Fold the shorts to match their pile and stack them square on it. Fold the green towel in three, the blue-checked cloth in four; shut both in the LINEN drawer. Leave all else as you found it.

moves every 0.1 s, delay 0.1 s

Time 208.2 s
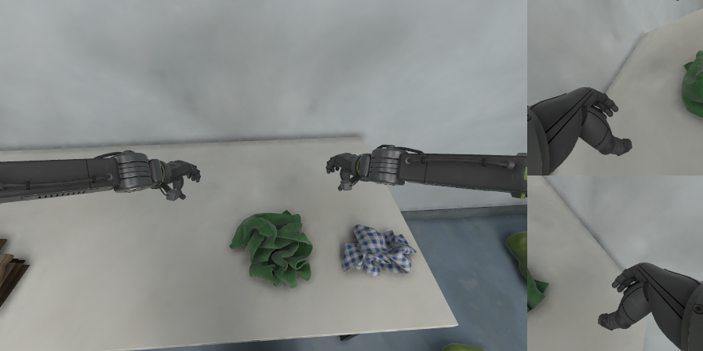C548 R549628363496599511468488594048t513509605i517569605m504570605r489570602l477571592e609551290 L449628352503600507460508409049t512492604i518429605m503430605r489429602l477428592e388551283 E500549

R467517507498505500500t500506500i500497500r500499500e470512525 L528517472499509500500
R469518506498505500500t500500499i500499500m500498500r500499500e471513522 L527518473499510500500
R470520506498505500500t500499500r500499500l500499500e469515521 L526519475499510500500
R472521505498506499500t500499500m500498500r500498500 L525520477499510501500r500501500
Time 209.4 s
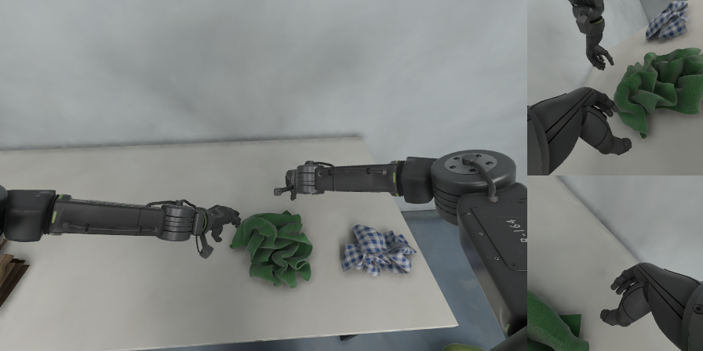C548 R521651369500600502487498599036t513516604i518565605m503565605r489566602l477568592e578569307 L474650332503600504433505426048t512491604i518430605m503430605r489430602l477429592e398567291 E500549

R493538500 L509531495
R497538496498502500500i499499500 L505530497
R501528491 L502524498
R502515485 L500518498
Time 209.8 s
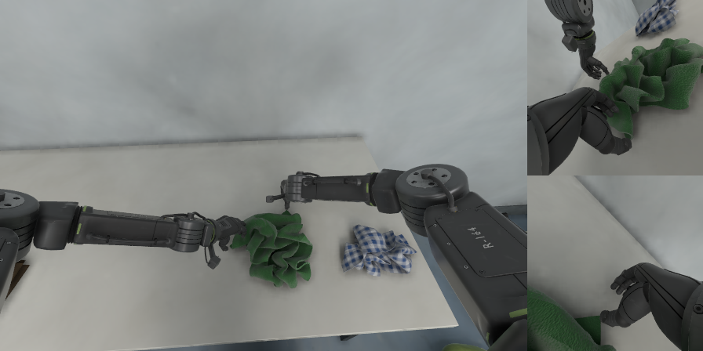C548 R518666369500600496492504600038t512514604i518565605m503565605r489565602l477567592e568577307 L478662330504600503430505429047t512491604i518431605m503431605r489431602l477429592e402575292 E500549

R502505482 L500511499
R502501481 L500507499
R502500487
hold
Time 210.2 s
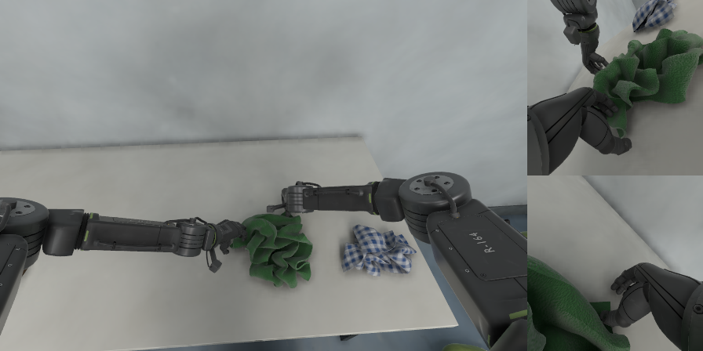C548 R518669363500600496492504600038t512514604i517564605m503565605r489565602l477567592e570580306 L478667330504600503430505429047t512491604i518431605m503431605r489431602l477429592e404579291 E500549

hold
hold
hold
R501500497501500500500 L499503500
R502501496502500500500 L498505501
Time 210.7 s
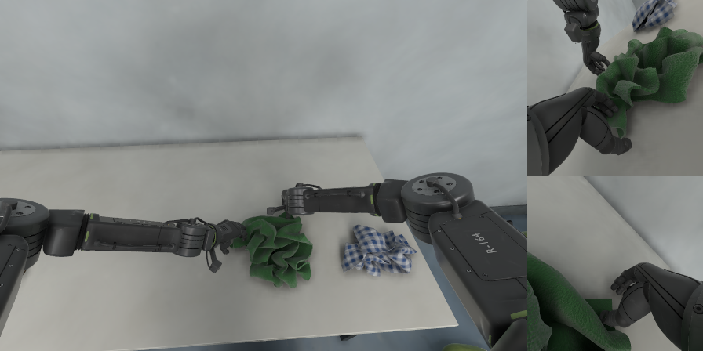C548 R518669362500600496492504600038t512514604i517564605m503565605r489565602l477567592e571580305 L478667330504600503430505429047t512491604i518431605m503431605r489431602l477429592e404579291 E500549

R501501496502500500500 L498505501
hold
hold
hold
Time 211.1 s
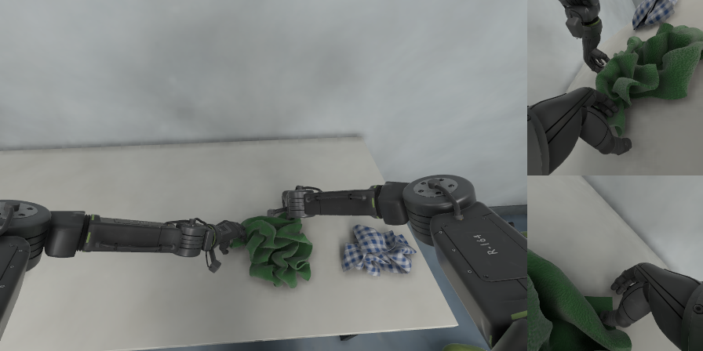C548 R519669362500600498492502600038t512514604i517564605m503565605r489565602l477567592e572580305 L477668331504600503430505429047t512491604i518431605m503431605r489431602l477429592e404580291 E500549

hold
hold
L500500500
hold
Li500501501
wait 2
R501501499 L501503499
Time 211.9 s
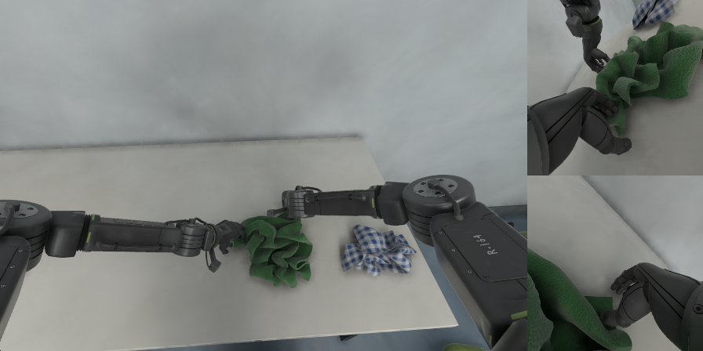C548 R518669362500600498492502600038t512514604i517564605m503565605r489565602l477567592e572580305 L477668331504600503430505429047t512491604i518432606m503431605r489431602l477429592e404580291 E500549

R501503499 L501506499
Li499500499
L500504499
hold
